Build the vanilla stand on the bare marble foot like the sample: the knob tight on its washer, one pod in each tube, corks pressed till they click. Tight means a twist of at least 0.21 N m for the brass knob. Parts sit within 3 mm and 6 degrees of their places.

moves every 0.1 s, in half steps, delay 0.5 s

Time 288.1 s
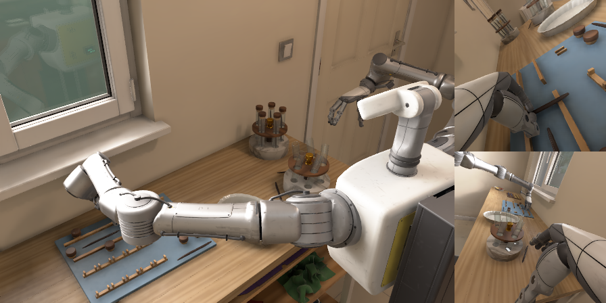C533 R618694601488593465403482484104t509490633i525612635m506613635r489613631e705650561 L416735511500600499429500429000t518460622i519441624m507453580r490456571e452664433

L501498499m500500497r500500497
L501496499
L501488499m500500497r500499498
L501478499
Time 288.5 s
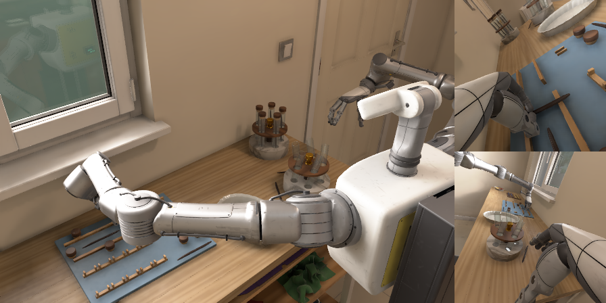C533 R618694601488593465403482484104t509490633i525612635m506613635r489613631e705650561 L416735511500600499429500429000t518460622i519442623m507453575r490456567e452664433

L501466499t500495498m500499498r500499499
L501458499t500495498r499499499
L501458499
L503470497
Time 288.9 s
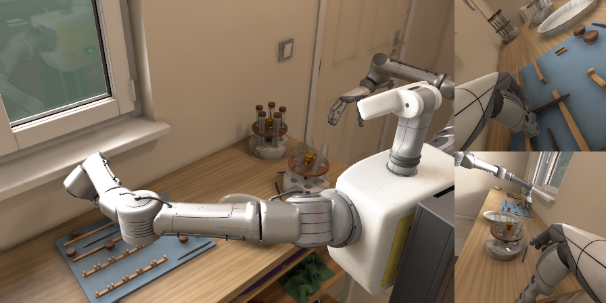C533 R618694602488593465403482484104t509490633i525612635m506613635r489613631e705650561 L416735511500600499429500429000t518460622i519442623m507453572r490456564e452664433

L503482497
hold
hold
hold
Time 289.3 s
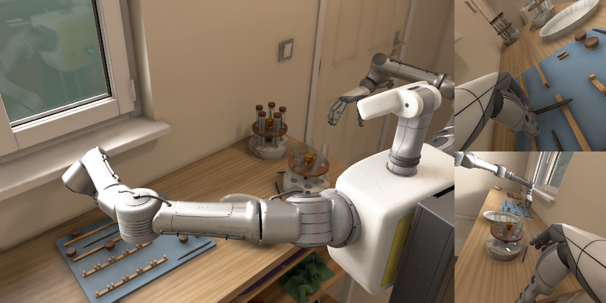C533 R618694601488593465403482484104t509490633i525612635m506613635r489613631e705650561 L416728511500600500430500429000t518460622i519442623m507452570r489455562e452660432

L504480499
L513458501503502500500
L544436507513510501500e498466470
L582426514521516501500
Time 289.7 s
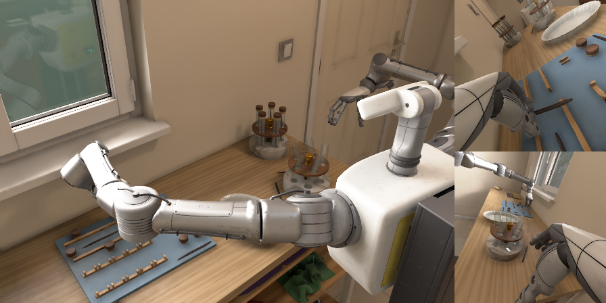C533 R618694601488593465403482484104t509490633i525612635m506613635r489613631e705650561 L417725511500600499429500429000t518460622i519442623m507452570r489455562e452660431

L612432518528522500500
L627444522533526498500
L633456525534528500500
L635460526535526498500t500494498i500503499e504488465
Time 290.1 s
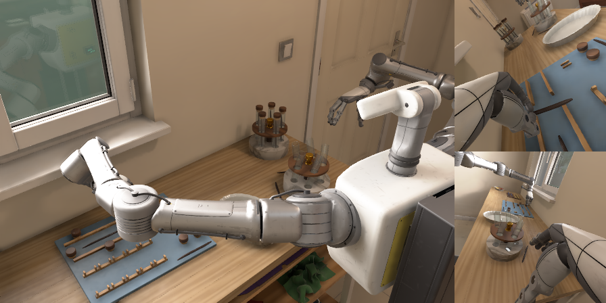C533 R618694602488593465403482484104t509490633i525612635m506613635r489613631e705650561 L420718512500600503428502431000t518460622i519442623m507452570r489455562e452656428

L637460526535526498500e504488473
L637460526537528500500e503496483
L637460526537528500500e500508494
L637462526535528498500t500496498i501505498e499512501
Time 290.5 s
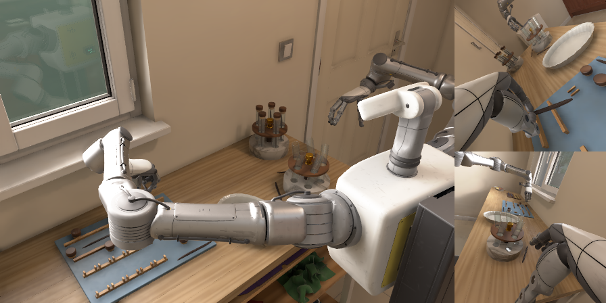C533 R618694601488593465403482484104t509490633i525612635m506613635r489613631e705650561 L444706517501597523417514446000t518460622i519442623m507452570r489455562e452650415

L635462526535528498500e496514518
L633462527535528498500e495518528
L635462529537528500500e493524538
L635462529537528500500e493530547
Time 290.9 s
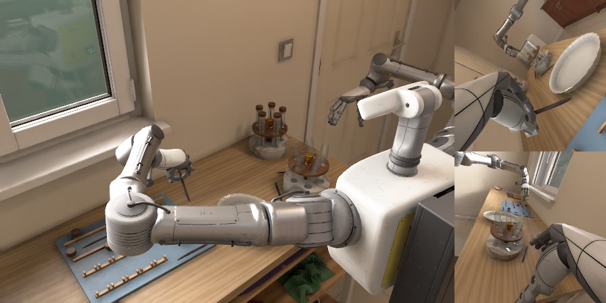C533 R618694601488593465403482484104t509490633i525612635m506613635r489613631e705650561 L472698524507589546409524467000t518459622i519441624m507452570r489455562e453648410

L636462527537528500500e493534561
L635460529537528500500e495538571
L633460527537528500500t500496499e496536581
L633464527535528498500t500496499e501536591
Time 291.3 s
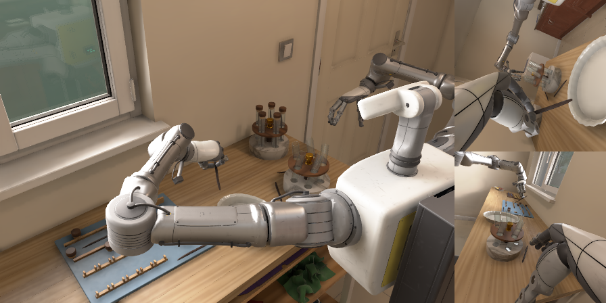C533 R618694602488593465403482484104t509490633i525612635m506613635r489613631e705650561 L503689531518574565404528495000t518459622i519441624m507452570r489455562e453650414

L633462530537528500500t500496498e509534602
L635460532537528500500t500496498e516532612
L633462530537528500500t500496498e523530616
L627466527535526498500t499496499e532526616
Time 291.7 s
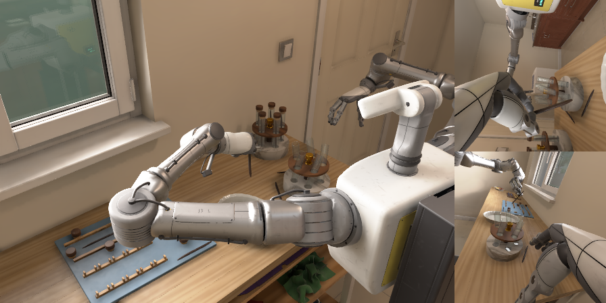C533 R618694602488593465403482484104t509490633i525612635m506613635r489613631e705650561 L527682537530559575405526517000t518459622i519441625m507452570r489455562e452656426

L613470525531524500500t499496499e536524606
L598474521527520501500t499496499i501505497e537524593
L564488512518512498500t499496499e529522562
L533502504510506499500t499496498
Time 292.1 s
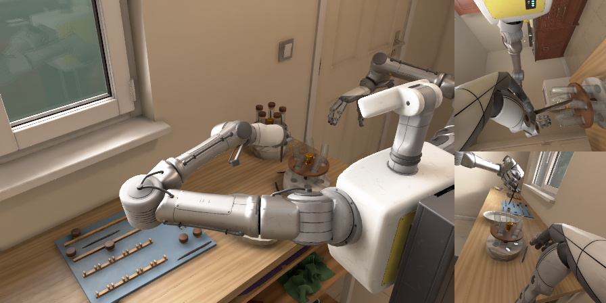C533 R618695602488593465403482484104t509490633i525612635m506613635r489613631e705649561 L554674544545540580411519540000t518459621i519441625m507452570r489455562e455661448

Lt499496498
L501500496t499496498
Lt499495499
Lt499495499
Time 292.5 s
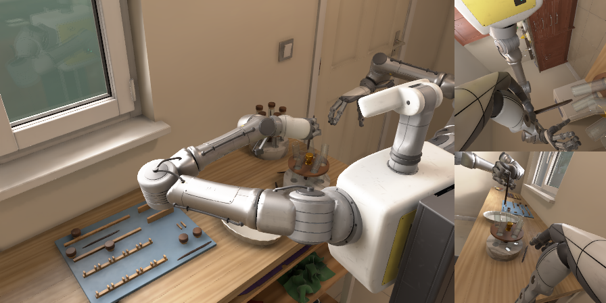C533 R619695602488593465403482484104t509490633i525612635m506613635r489613631e705650561 L574669549556526579417510555000t518459622i519441624m507452570r489455562e461663465

Lt499495499
Lt499495498
L499498496t499495498
Lt499495498
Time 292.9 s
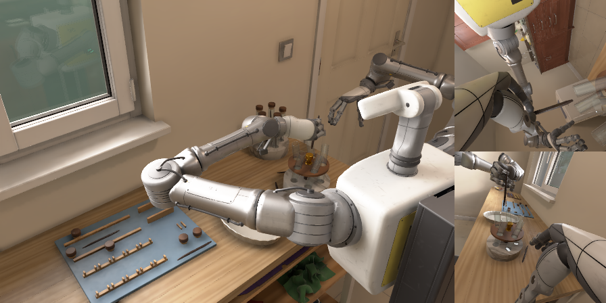C533 R618694602488593465403482484104t509490633i525612635m506613635r489613631e705650561 L575669549556524579418510556000t518459622i520442624m507452570r489455562e462664466

L499498496t499495498
Lt499495498
Lt499495498
Lt499495498
